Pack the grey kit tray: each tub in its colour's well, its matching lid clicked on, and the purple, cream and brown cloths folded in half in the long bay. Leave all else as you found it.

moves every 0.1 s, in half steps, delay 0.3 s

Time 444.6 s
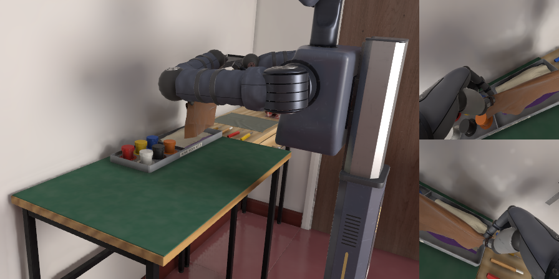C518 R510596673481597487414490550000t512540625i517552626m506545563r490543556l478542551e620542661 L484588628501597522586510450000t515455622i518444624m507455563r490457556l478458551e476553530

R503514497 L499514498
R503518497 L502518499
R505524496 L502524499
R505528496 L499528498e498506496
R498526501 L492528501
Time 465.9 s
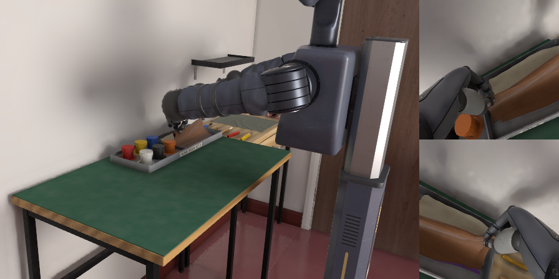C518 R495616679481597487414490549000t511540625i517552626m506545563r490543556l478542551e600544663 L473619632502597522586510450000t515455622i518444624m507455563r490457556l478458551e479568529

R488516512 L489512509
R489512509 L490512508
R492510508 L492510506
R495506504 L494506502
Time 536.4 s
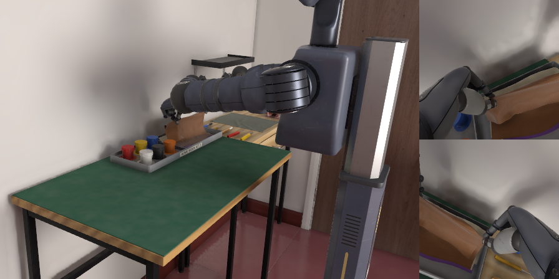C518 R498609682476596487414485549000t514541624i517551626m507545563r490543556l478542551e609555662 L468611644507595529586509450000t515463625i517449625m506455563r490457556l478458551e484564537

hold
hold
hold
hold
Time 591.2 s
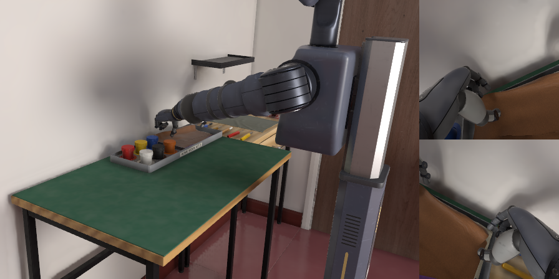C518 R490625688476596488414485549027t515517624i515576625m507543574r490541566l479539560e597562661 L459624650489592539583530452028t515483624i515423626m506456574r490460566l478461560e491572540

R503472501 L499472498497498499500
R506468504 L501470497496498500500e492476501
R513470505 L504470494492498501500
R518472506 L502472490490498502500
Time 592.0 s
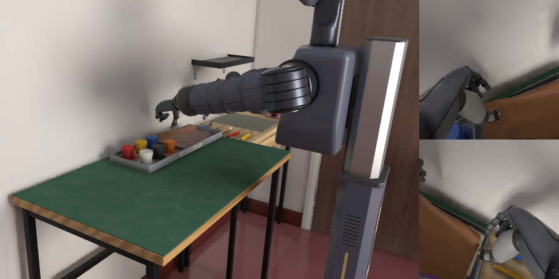C518 R493615690476596488414485549027t515517624i515576625m507543574r490541566l479539560e601558662 L459614649488593534583528452028t515483624i515423626m506456574r490460566l478461560e488566540

R510490502 L502490495494498500500
R504494500 L503494497
hold
R500498500
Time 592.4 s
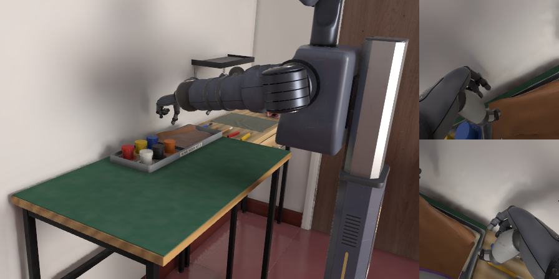C518 R496610691476596488415484549027t515517624i515576625m507543574r490541566l479539560e604556662 L460610647487595527584525452028t515483624i515423626m506456574r490460566l478461560e487563541

hold
hold
L499500498498500501500t500491500i500510500
L498502496497498503500t500488500i500513500
L500504494493498505500t500488500i501514500
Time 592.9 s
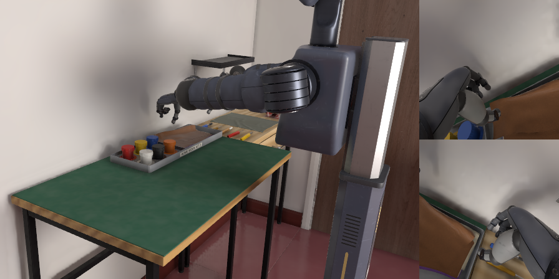C518 R496609691476596488414485549027t515517624i515576625m507543574r490541566l479539560e605556662 L460609646487596525584524451028t515483624i515423626m506456574r490460566l478461560e487562541

L499506492492498506500t500489500i501507500
L498508490490496506500t500494500i501507500
L497510488488496507500t500496500
L497512488488496507500t500499499i500504499
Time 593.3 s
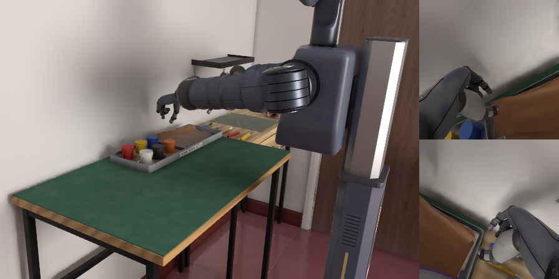C518 R496609691476596488414485549027t515517624i515576625m507543574r490541566l479539560e605556662 L460610645484596522584525451011t515472624i515436626m506456574r490460566l478461560e488562541

L499512487488496507500t500492498i501509497m500500499r500500499l501500498
L500516485485496506500t500498500i500500499m499500500r501500500l501500500
L499520483486496508500i500498501r500500501
L499524483488498507500m500500501r500500501
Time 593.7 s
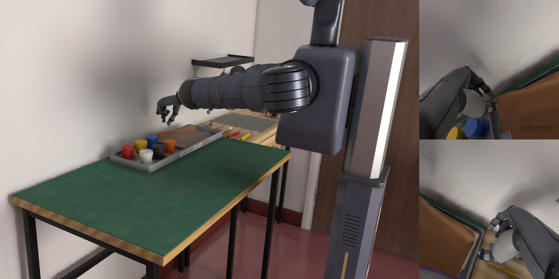C518 R496609691476596488414485549027t515517624i515576625m507543574r490541566l479539560e605556662 L459612643479597514584525452001t515466624i516443626m506456574r490460566l478461560e490562543

L500526480490496506500
L500526478490496506500
L500528480490498506500
L499528483491498504500e507524497
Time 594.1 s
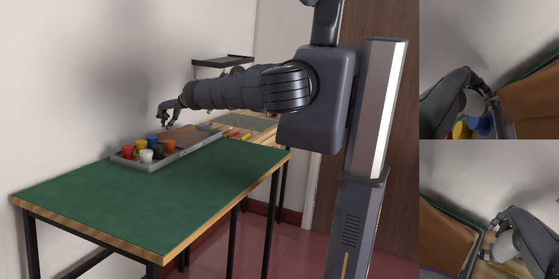C518 R497609691476596488414485549027t515517624i515576625m507543574r490541566l479539560e605556662 L459616639473596504584525451000t515463624i516443626m506456574r490460567l479461560e492563545

L501530487494498502500e507524497
L501528491e504514498
L500524494
L500518496
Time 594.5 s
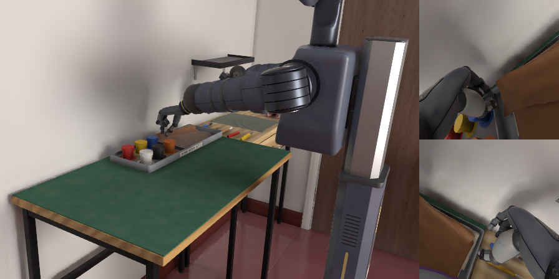C518 R496609691476596488414485549027t515517624i515576625m507543574r490541566l479539560e605556662 L459622635470595496584525451000t515464624i516443626m506456575r490460567l479461560e493567544

L498512496
L499506498
hold
hold
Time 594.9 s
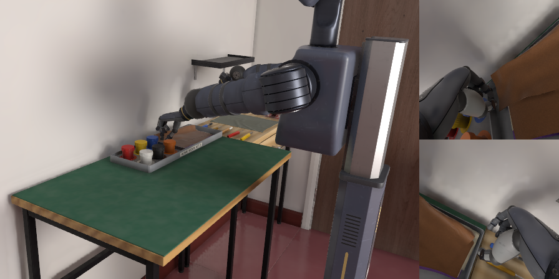C518 R496609691476596488414485549027t515517624i515576625m507543574r490541566l479539560e605556662 L459628633469595495584525451000t515464624i516443626m506456575r490460567l479461560e494570544

hold
L500502500
L500504500
L500506500
L500506500
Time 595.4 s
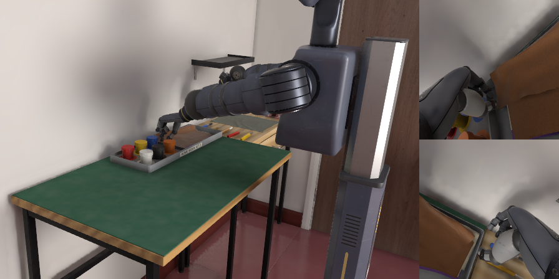C518 R496609691476596488414485549027t515517624i515576625m507543574r490541566l479539560e605556662 L459629633469595495584525451000t515464624i516443626m506456575r490460567l479461560e494570544

L500510500
L500512500
L502510499e509516501
L502508499e508516499
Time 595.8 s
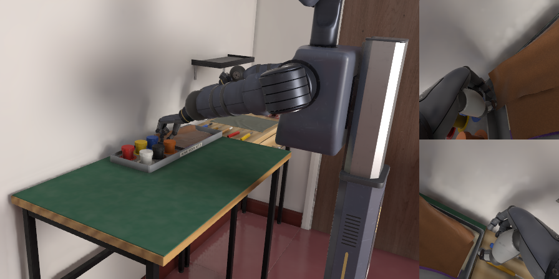C518 R496609691476596488414485549027t515517624i515576625m507543574r490541566l479539560e605556662 L459630633469595495584525451000t515464624i516443626m506456575r490460567l479461560e494571544

L500506500e506510500
L497506499
L497506499
Lt501502501
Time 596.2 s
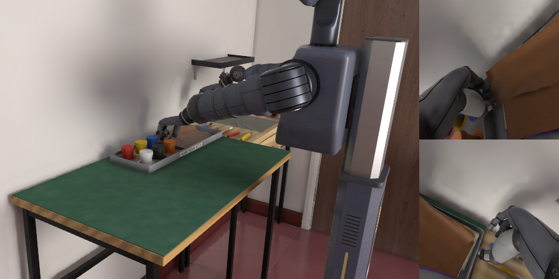C518 R497609691476596488414485549027t515517624i515576625m507543574r490541566l479539560e605556662 L459632633469595495584525451000t515463624i516443626m506456575r490460567l479461560e496573544

L497506499
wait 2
L499506498t501503501
L501506497
L505504496t502504501
L507502495
L510502494
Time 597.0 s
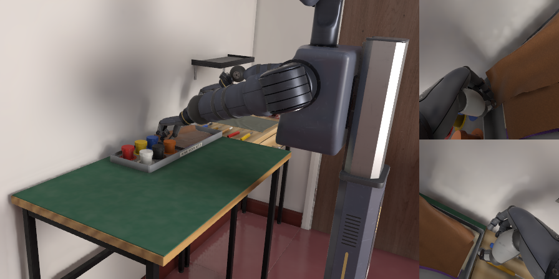C518 R497609691476596488414485549027t515517624i515576625m507543574r490541566l479539560e605556662 L459632633469595495584525451000t514462624i516443626m506456575r490460567l479461560e496574544

L512504493t501505501
L514504492
L514504492t500506501
L512504493
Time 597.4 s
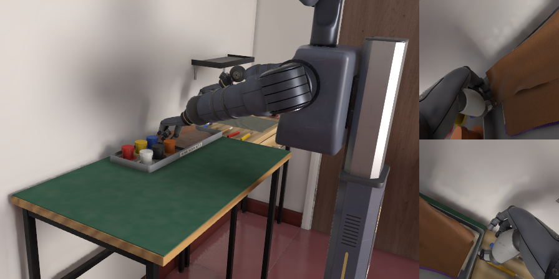C518 R496609691476596488414485549027t515517624i515576625m507543574r490541566l479539560e605556662 L461632632469595495584525451000t516462624i516443626m506456575r490460567l479461560e495574543

L510504494
L508504494
L505504496
hold
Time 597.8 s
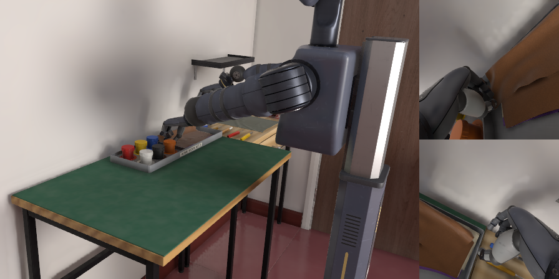C518 R496609691476596488414485549027t515517624i515576625m507543574r490541566l479539560e605556662 L464632631469595496584525451000t515463624i516443626m506456575r490460567l479461560e494575542

L502504499
Lt500505502
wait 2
L503504497t500506501
L505504496
L507504495
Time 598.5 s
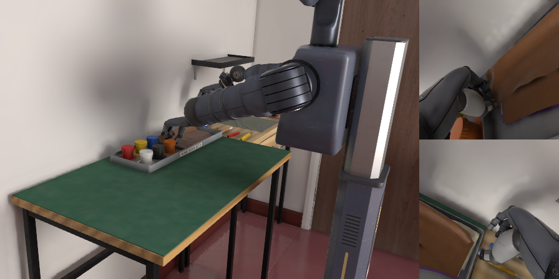C518 R497609691476596488414485549027t515517624i515576625m507543574r490541566l479539560e605556662 L464631631469595495584525451000t515463625i516443626m506456575r490460567l479461560e494575541

L508504494
L512504493
L514504492
L513504495t500504501
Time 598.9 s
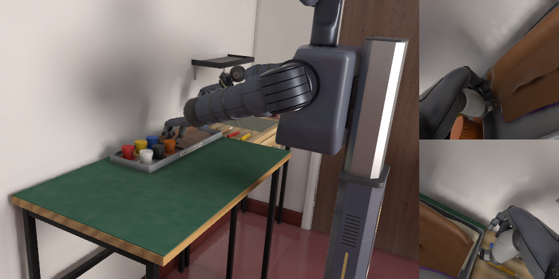C518 R497609691476596488414485549027t515517624i515576625m507543574r490541566l479539560e605556662 L465631630469595495584525451000t515464625i516443626m506456575r490460567l479461560e493576541

L511504495
L508504494
L507504495t501504501
hold
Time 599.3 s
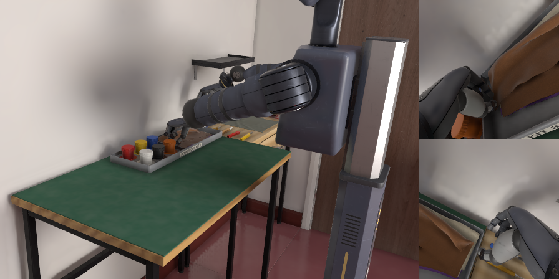C518 R497609691476596488414485549027t515517624i515576625m507543574r490541566l479539560e605556662 L468631629469595496584525451000t514464625i516443626m506456575r490460567l479461560e493576540

hold
Lt501504501
hold
Rt500504500i500495500 Lt501508501i499496500
